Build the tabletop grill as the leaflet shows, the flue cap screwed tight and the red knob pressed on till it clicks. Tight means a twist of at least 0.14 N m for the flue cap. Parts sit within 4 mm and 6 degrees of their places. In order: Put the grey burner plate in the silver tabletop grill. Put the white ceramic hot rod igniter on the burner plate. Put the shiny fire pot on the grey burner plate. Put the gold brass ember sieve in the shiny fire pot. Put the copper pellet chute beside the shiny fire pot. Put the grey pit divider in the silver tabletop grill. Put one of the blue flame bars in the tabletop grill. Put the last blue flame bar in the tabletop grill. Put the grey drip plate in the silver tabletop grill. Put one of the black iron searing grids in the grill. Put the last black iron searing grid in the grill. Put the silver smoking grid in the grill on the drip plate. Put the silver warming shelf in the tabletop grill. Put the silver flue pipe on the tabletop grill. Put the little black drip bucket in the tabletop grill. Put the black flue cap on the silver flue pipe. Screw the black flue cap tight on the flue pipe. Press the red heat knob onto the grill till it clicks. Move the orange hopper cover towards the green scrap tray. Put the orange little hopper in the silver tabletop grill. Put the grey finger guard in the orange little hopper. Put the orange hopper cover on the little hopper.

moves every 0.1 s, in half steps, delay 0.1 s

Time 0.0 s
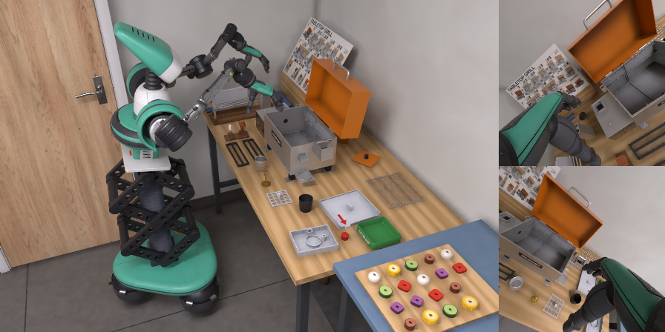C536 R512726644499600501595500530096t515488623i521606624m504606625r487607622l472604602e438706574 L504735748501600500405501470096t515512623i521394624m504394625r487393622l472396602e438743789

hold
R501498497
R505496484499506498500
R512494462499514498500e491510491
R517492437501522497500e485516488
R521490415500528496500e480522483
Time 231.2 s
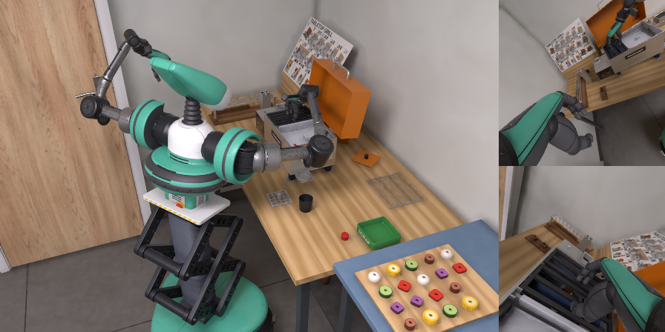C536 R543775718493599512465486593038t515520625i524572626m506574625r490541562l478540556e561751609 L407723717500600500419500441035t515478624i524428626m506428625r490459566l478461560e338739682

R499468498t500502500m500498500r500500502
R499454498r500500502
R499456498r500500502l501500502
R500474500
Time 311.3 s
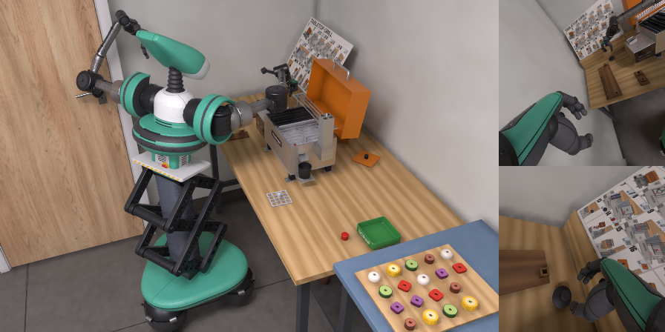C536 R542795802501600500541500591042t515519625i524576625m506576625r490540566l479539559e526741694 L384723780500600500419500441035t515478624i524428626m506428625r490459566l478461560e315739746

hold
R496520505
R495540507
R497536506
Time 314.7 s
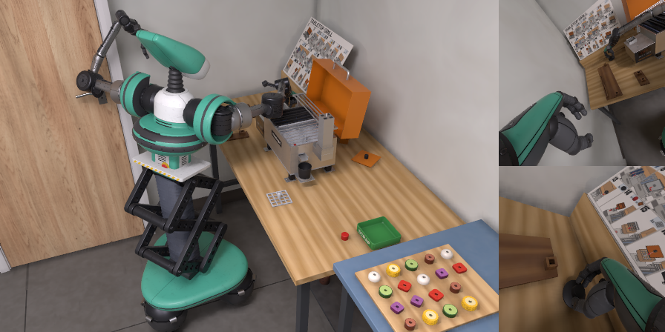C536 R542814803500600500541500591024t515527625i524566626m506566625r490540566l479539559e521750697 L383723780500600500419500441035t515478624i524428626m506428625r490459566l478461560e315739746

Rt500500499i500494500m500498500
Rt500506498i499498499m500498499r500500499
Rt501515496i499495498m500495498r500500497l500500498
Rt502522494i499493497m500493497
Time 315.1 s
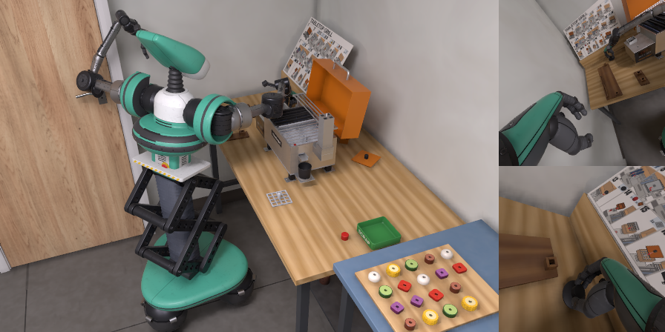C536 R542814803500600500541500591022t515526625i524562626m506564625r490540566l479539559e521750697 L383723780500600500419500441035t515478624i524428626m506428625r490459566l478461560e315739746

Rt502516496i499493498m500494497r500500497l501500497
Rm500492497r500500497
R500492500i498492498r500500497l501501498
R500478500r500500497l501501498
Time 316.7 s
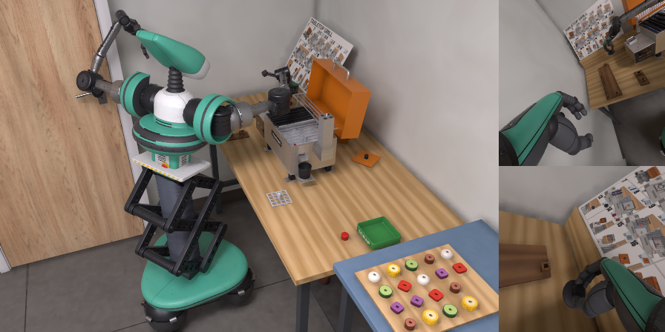C536 R542795797500600500540500592019t515529624i524563626m507564625r490542556l478541551e530741688 L383723780500600500419500441035t515478624i524428626m506428625r490459566l478461560e315739746

R500418423498494501500t502521493i498489497e538464421
R499420421498492501500e531464422
R499420421499492503500e525470423
R498420420499492503500e520476426
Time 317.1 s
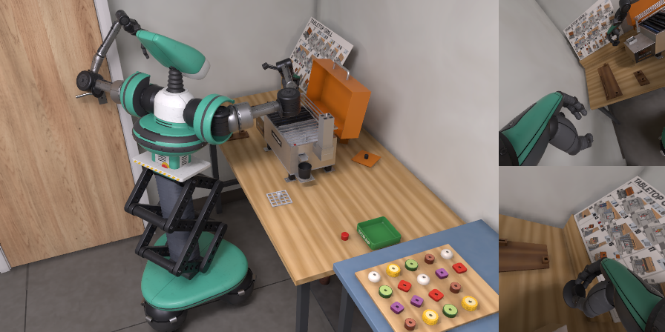C536 R542779781500600501535499594019t515530624i524563626m506564625r490543556l478542551e538734672 L383723780500600500419500441035t515478624i524428626m506428625r490459566l478461560e315739746

R498420420498492501500e515480429
R498422420498492501500e510480429
R499420421501492502500
R499418421501492502500
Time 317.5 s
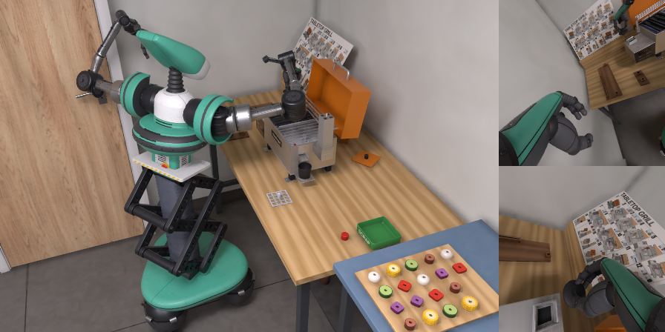C536 R542762765500600501530499595019t515530624i524563626m506564625r490543556l478542551e542730657 L383723780500600500419500441035t515478624i524428626m506428625r490459566l478461560e315739746

R501420420498492501500
R501420420498492501500
R499420421498492501500
R499420421498492501500
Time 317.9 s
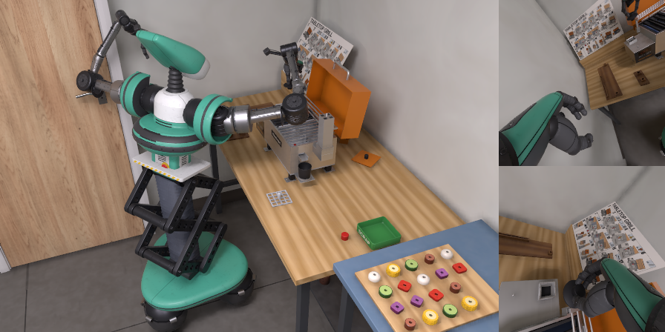C536 R543744747499600502524498597019t515530624i524563626m506564625r490543556l478542551e542727641 L383723780500600500419500441035t515478624i524428626m506428625r490459566l478461560e315739746

R500420419498492501500
R502424418501492502500
R506430418501492502500e490492455
R512440415498492501500e489492458
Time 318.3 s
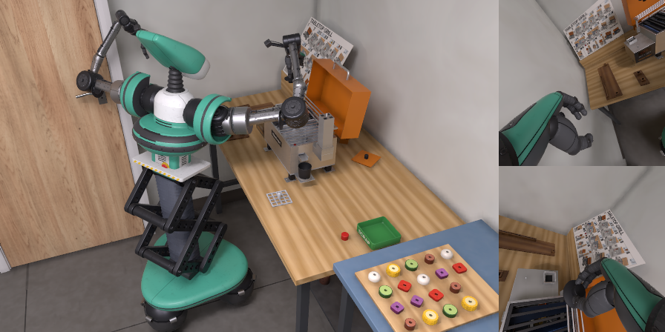C536 R543730732499600502520498598019t515530624i524563626m506564625r490543556l478542551e541726634 L383723780500600500419500441035t515478624i524428626m506428625r490459566l478461560e315739746

R519452411498490501500
R527466409499490503500
R536476404501490502500
R541486402500488500500
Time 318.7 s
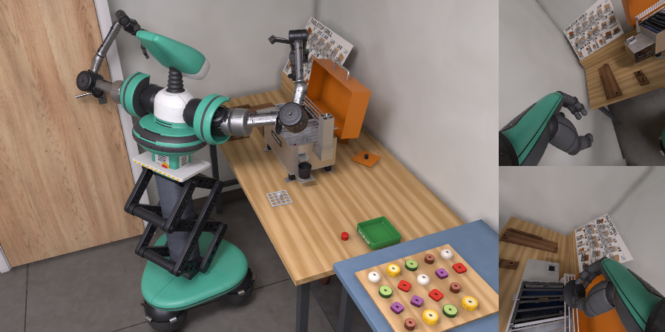C536 R547720715498600502514498599019t515530624i524563626m506564625r490543556l478542551e539726625 L383723780500600500419500441035t515478624i524428626m506428625r490459566l478461560e315740746

R544494400500488500500
R546500399498488501500
R547500401498488501500
R547500401501488502500t501520493
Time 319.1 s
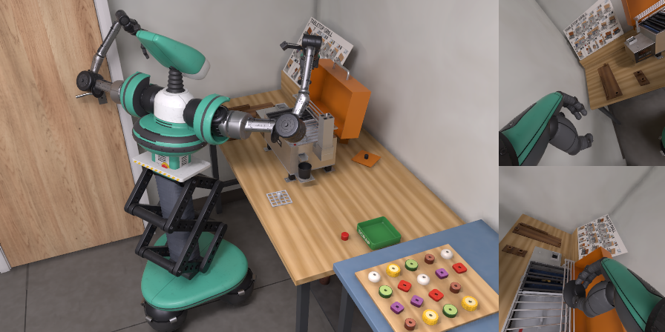C536 R556718694498600502506498600019t515530624i524563626m506564625r490543556l478542551e535730615 L383723780500600500419500441035t515478624i524428626m506428625r490459566l478461560e315740746

R547500401501490502500
R547500401500490500500
R545502402500488500500
R537502420498490501500
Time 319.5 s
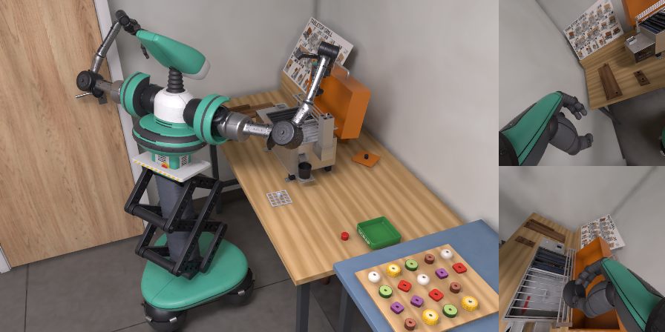C536 R567718671497600503497497600019t515530624i524563626m506564625r490543556l478542551e532734608 L383723780500600500419500441035t515478624i524428626m506428625r490459566l478461560e315740746

R522502452498494501500
R511502478
R508504485499498498500
R508504485
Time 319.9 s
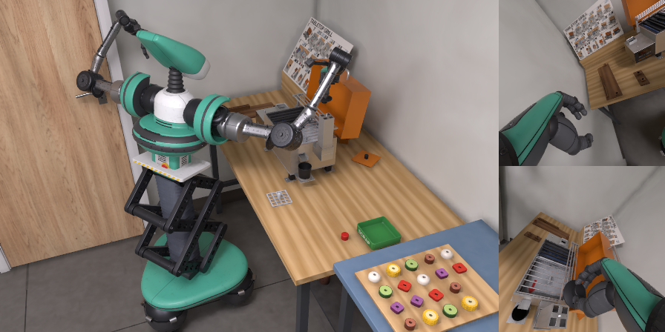C536 R572719661496600503493497600019t515530624i524563626m506564625r490543556l478542551e531734607 L383723780500600500419500441035t515478624i524428626m506428625r490459566l478461560e315740746

R509502482500498500500
R507502483500498500500
R507502483
R507502483497498499500e496496497
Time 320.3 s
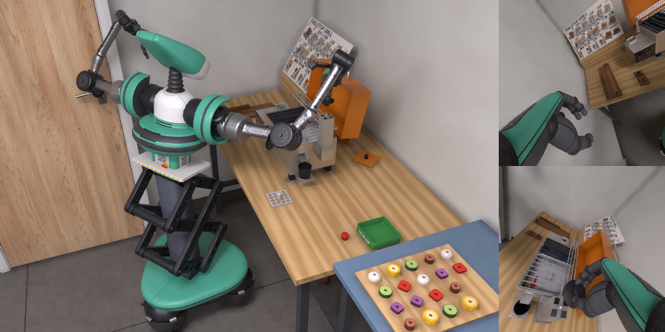C536 R573720658496600503492497600019t515530624i524563626m506564625r490543556l478542551e531734607 L383723780500600500419500441035t515478624i524428626m506428625r490459566l478461560e315740746

R507502483e496494497
R507510483500498500500e490496489
R507520483e486500482
R506514490
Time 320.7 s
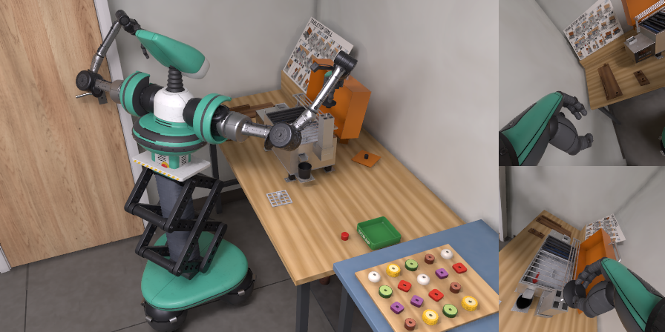C536 R575722654496600502490497599019t515530624i524563626m506564625r490543556l478542551e529733604 L383723780500600500419500441035t515478624i524428626m506428625r490459566l478461560e315739745

Re492496493
hold
Re493490495
hold
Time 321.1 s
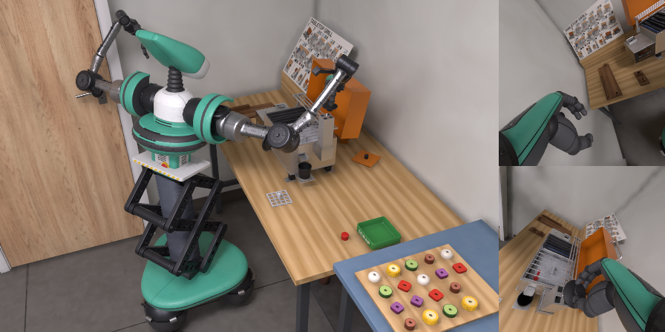C536 R576723653496600502490497599019t515530624i524563626m506564625r490543556l478542551e529733603 L383723780500600500419500441035t515478624i524428626m506428625r490459566l478461560e315739745

hold
hold
hold
R490506498498502501500
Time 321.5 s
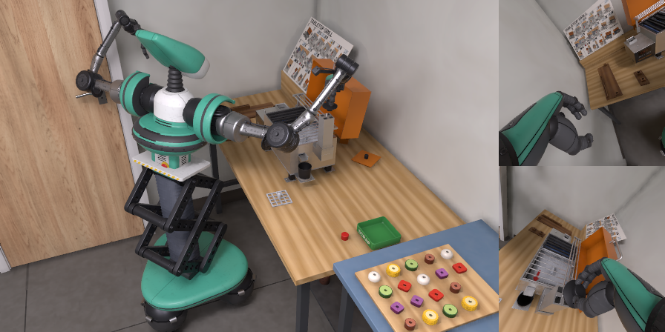C536 R576723653496600503490497599019t515530624i524563626m506564625r490543556l478542551e528732602 L383723780500600500419500441035t515478624i524428626m506428625r490459566l478461560e315739745

R483510498
R485508497499502503500
hold
R500500500
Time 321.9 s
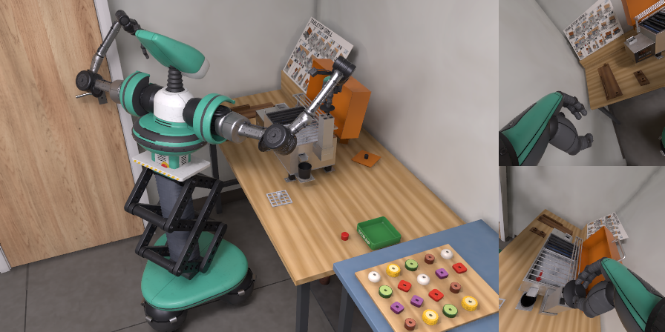C536 R573725653495600502492498600019t515530624i524563626m506564625r490543556l478542551e525732599 L383722780500600500419500441035t515478624i524428626m506428625r490459566l478461560e315739745

hold
hold
hold
R499504498498498501500
R500508500
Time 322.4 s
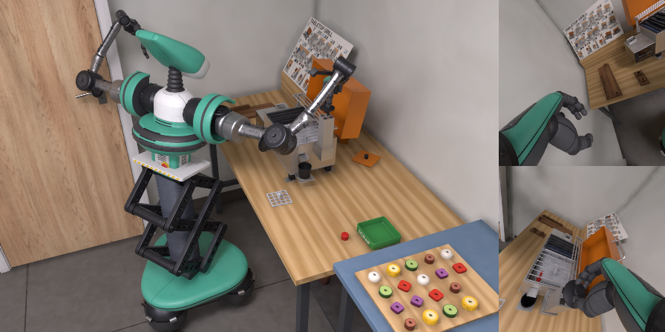C536 R573725653495600502491498600019t515530624i524563626m506564625r490543556l478542551e526732599 L383723780500600500419500441035t515478624i524428626m506428625r490459566l478461560e315739745

R500512500e491494491
R500512500
R498512501
R498510501t501520494i498488496
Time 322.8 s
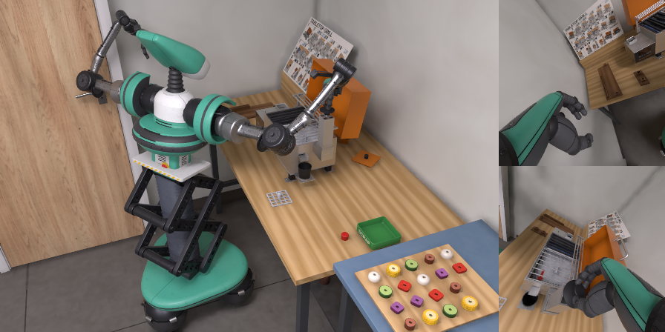C536 R573727653494600501491499600019t515530624i524563626m506564625r490543556l478542551e524731598 L383723780500600500419500441035t515478624i524428626m506428625r490459566l478461560e315740746

R499508498
hold
hold
hold
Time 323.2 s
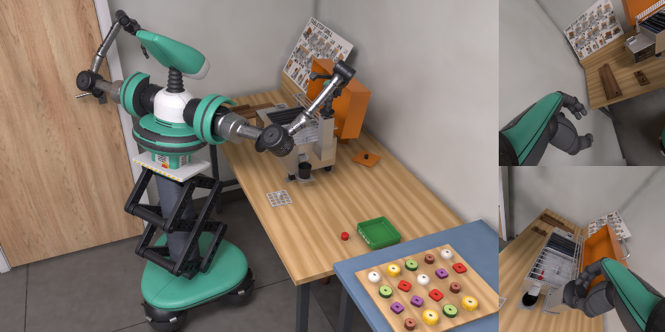C536 R573729653494600501491498600019t514529624i523562625m506564625r490543556l478542551e523731597 L383723780500600500419500441035t515478624i524428626m506428625r490459566l478461560e315739746

hold
R498500501497500495500
R498500501496500488500
hold
hold
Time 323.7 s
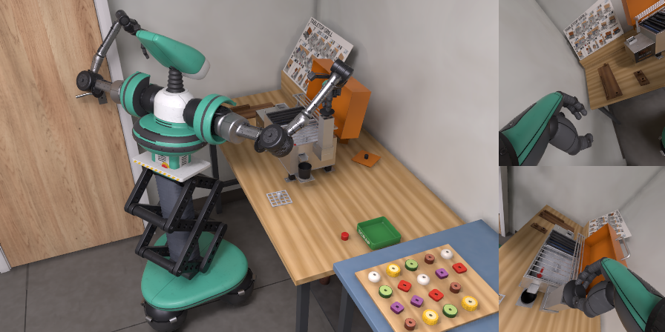C536 R573729653499600500491500600019t514529624i523562625m506563625r490543556l478542551e522731596 L383723780500600500419500441035t515478624i524428626m506428625r490459566l478461560e315739746

hold
hold
R500500500500542500500t502522493m500490496
R500500500500584500500
R496500497500604500500
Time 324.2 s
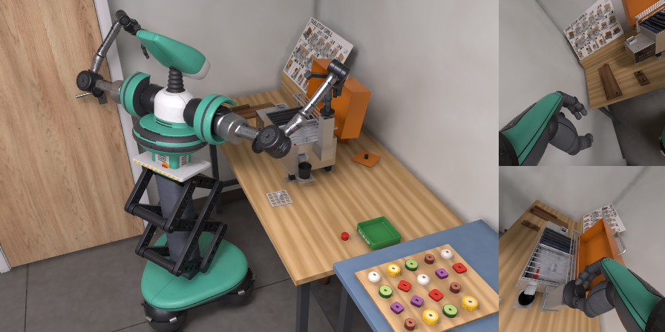C536 R573729653499600499519501598019t514529624i523562625m506563625r490543556l478542551e516730591 L384723780500600500419500441035t515478624i524428626m506428625r490459566l478461560e315739746

R497500499500604500500
R500500500500606500500
R503500501500606500500e459464483
R500500500500606500500
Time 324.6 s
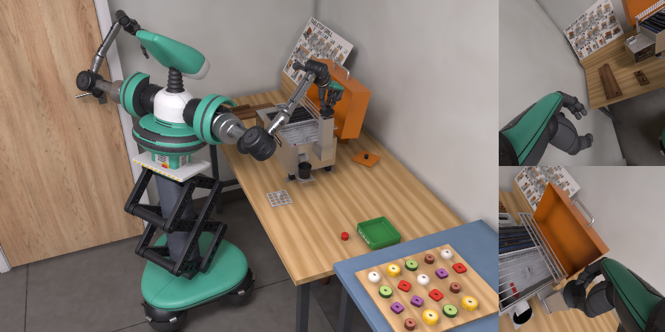C536 R573729653499600500575501567019t514529624i523562625m506563625r490543556l478542551e507725585 L383723780500600500419500441035t515478624i524428626m506428625r490459566l478461560e315739746

R500500500499604498500
R498500501497604499500
R499500503498604501500
R499500503500604500500
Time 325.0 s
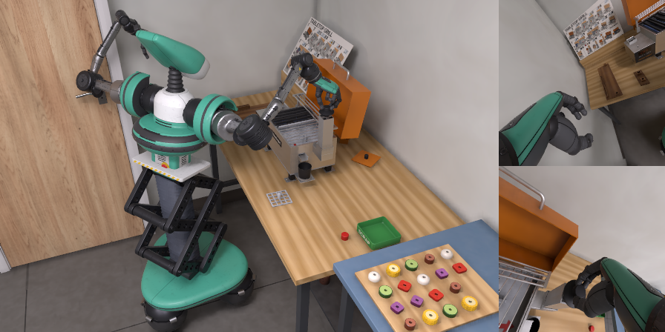C536 R573729652499600500600501498019t514529624i523562625m506563625r490543556l478542551e504715586 L383723780500600500419500441035t515478624i524428626m506428625r490459566l478461560e315739746

R501498502500604500500t504523492
R501498502500602500500e518418568
R500498504500594500500e486388582
R498498505500562500500e480412565
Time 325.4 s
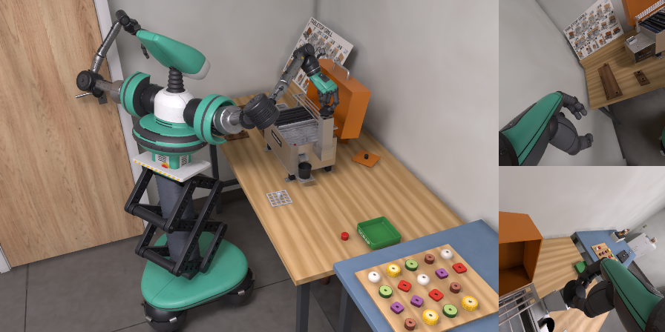C536 R573729652499600500572500431019t514529624i523562625m506563625r490543556l478542551e509702597 L384723780500600500419500441035t515478624i524428626m506428625r490459566l478461560e315739746

hold
R499498498
hold
R500498500500500500500t503518495i499491497m500492497
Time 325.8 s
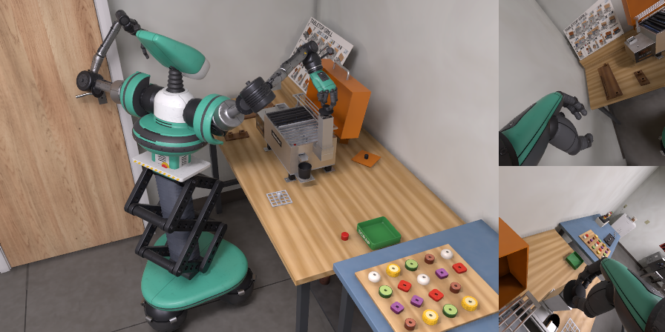C536 R573729652499600500558500419019t514529624i523562625m506563625r490543556l478542551e507691605 L383722780500600500419500441035t515478624i524428626m506428625r490459566l478461560e315739746

Rt501507498i499497499m500497499
Rt500499500i500501500m500501500
Rt500499500m500501500
Rt500499500i500502500m500502500
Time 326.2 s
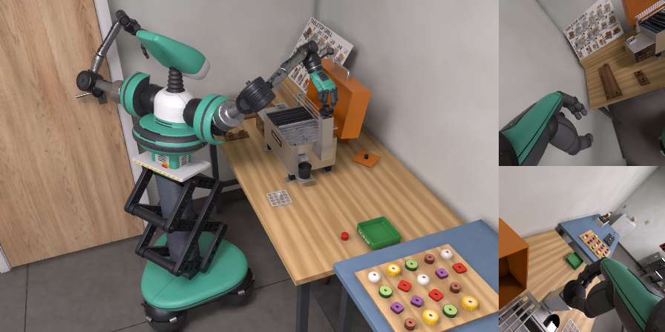C536 R573729653500600500558500419022t514527625i524563625m506565625r490543556l478542551e507690605 L383723780500600500419500441035t515478624i524428626m506428625r490459566l478461560e315739746

R499500498t500498500i500502500m500502500
Rt500495500i500506500m500505500r500499501l500500501
Ri500508500m500506500r500498504l500498504
Ri500506500l500499503
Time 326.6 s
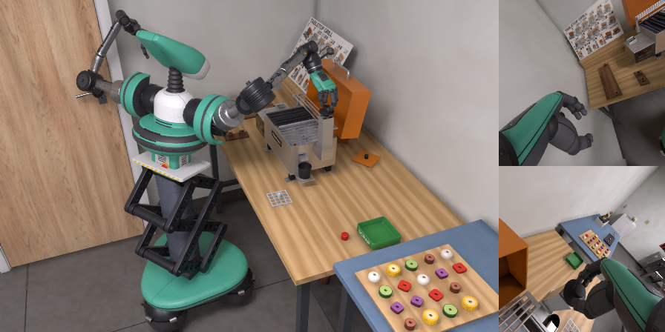C536 R573729653500600500558500419029t514524625i524568626m506569625r490543556l478542551e507690605 L383723780500600500419500441035t515478624i524428626m506428625r490459566l478461560e315739746

Rt501499500i500502500r500499506l501498505
R500500500500496500500m501500500l500500503
R501500497500462500500r500500502l500500503
R501500497501420502500m500499500r500500502l500500502
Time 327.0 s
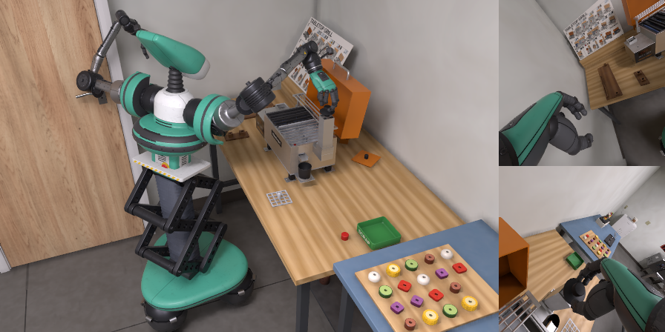C536 R573729653499600500561500421034t515522625i524571626m506572625r490541563l478540556e507691605 L383723780500600500419500441035t515478624i524428626m506428625r490459566l478461560e315739746

R500500496501396502500r500500502e468566422
R500500496500392500500
R498500496499390498500r500500502l501500501
R499500498502390499500
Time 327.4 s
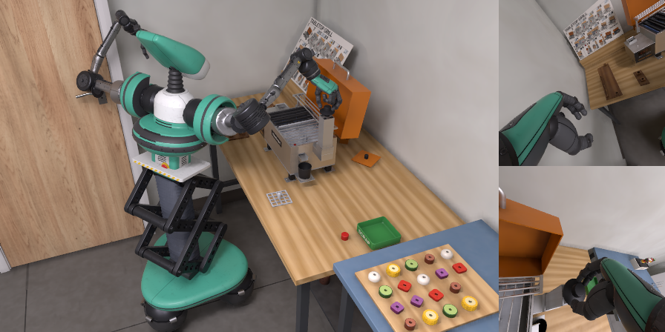C536 R573729652499600500600501492034t515522625i524571626m506571625r490541565l478540558e501707588 L383723780500600500419500441035t515478624i524428626m506428625r490459566l478461560e315740746

R500500500500390500500r500499501e497570465
R501500497500390500500l500499501
R501500497500390500500
R501502497502390499500
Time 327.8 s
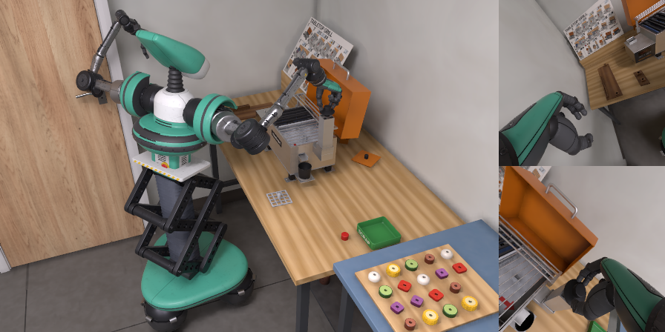C536 R573729653499600500582501557034t515522625i524571626m506571625r490540566l479539559e501718584 L383722780500600500419500441035t515478624i524428626m506428625r490459566l478461560e315739746

R502500499502390499500
R500500500499394498500
R500500500499430498500
R500500500500470500500
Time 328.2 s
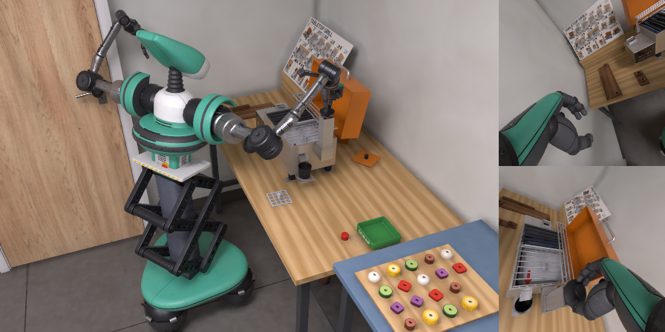C536 R573729653500600500517500598034t515522625i524571626m506571625r490540566l479539560e514727589 L384723780500600500419500441035t515478624i524428626m506428625r490459566l478461560e315739746

hold
hold
Rt500503500i500497500m500498500
Rt500506500i500494500m500495500
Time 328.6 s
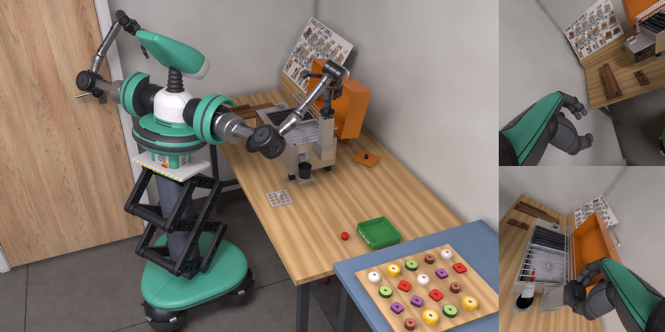C536 R573729653500600500514500599034t515522625i524571626m506571625r490540566l479539560e515727590 L383723780500600500419500441035t515478624i524428626m506428625r490459566l478461560e315739746

hold
Rt500505500i500494500m500495500
Rt500505500i500494500m500495500
Rt500500499i500494500m500499500
